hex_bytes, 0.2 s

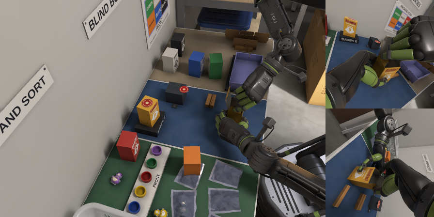R 201 681 601, -58 79 21, -35 -1 -94, 31, tips 15 15 124, 15 77 125, 7 44 73, -10 40 64, -21 39 58. L 195 744 591, 29 46 84, 92 12 -39, 47, tips 15 -15 125, 21 -78 125, 4 -77 126, -12 -75 122, -27 -74 109. Base. Camera 789, -6 75 65, 100 7 0

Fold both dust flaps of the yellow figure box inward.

800800800800800800D487F58337FD8027BD7F88008017E98008017EB8087FE7EF800800800800800800A88800800800800800800800800800800800800800800800800800800
